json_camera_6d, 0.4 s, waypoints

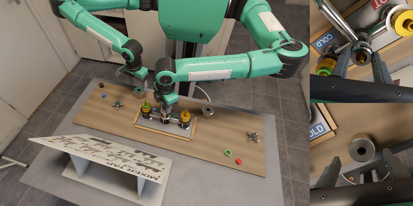R -84 -89 870, 4 60 80, -85 -40 35, 75. L 45 18 738, 4 59 80, 48 69 -54, 37. Base. Camera 730, -4 -59 -80
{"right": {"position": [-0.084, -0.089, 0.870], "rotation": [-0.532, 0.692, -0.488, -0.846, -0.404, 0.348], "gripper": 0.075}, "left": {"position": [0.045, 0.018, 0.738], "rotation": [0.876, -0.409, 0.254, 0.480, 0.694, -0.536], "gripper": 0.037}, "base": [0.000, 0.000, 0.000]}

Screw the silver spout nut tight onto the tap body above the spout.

{"right": {"position": [-0.084, -0.089, 0.870], "rotation": [-0.525, 0.694, -0.492, -0.850, -0.402, 0.341], "gripper": 0.075}, "left": {"position": [0.045, 0.017, 0.738], "rotation": [0.876, -0.411, 0.253, 0.481, 0.694, -0.536], "gripper": 0.050}, "base": [0.000, 0.000, -0.001]}
